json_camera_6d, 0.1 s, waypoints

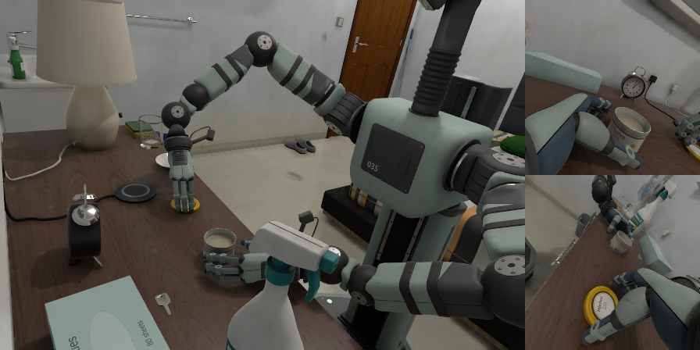R -183 55 861, -3 88 47, 23 46 -86, 81, tips 13 -10 103, 18 89 104, 3 90 105, -11 90 102. L -69 150 693, -75 -12 64, 66 -17 73, 81, tips 13 10 103, 18 -89 104, 3 -89 105, -11 -90 102. Camera 1281, 14 -89 -44
{"right": {"position": [-0.183, 0.055, 0.861], "rotation": [0.974, -0.082, 0.212, 0.226, 0.463, -0.857], "gripper": 0.081, "thumb": [0.013, -0.010, 0.103], "index": [0.018, 0.089, 0.104], "middle": [0.003, 0.090, 0.105], "ring": [-0.011, 0.090, 0.102]}, "left": {"position": [-0.069, 0.150, 0.693], "rotation": [-0.020, -0.977, -0.212, 0.656, -0.173, 0.735], "gripper": 0.081, "thumb": [0.013, 0.010, 0.103], "index": [0.018, -0.089, 0.104], "middle": [0.003, -0.089, 0.105], "ring": [-0.011, -0.090, 0.102]}}

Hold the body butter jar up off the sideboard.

{"right": {"position": [-0.184, 0.067, 0.867], "rotation": [0.976, -0.083, 0.203, 0.218, 0.468, -0.857], "gripper": 0.081, "thumb": [0.013, -0.010, 0.103], "index": [0.018, 0.089, 0.104], "middle": [0.003, 0.090, 0.105], "ring": [-0.011, 0.090, 0.102]}, "left": {"position": [-0.084, 0.150, 0.707], "rotation": [-0.026, -0.976, -0.215, 0.651, -0.180, 0.738], "gripper": 0.081, "thumb": [0.013, 0.010, 0.103], "index": [0.018, -0.089, 0.104], "middle": [0.003, -0.089, 0.105], "ring": [-0.011, -0.090, 0.102]}}
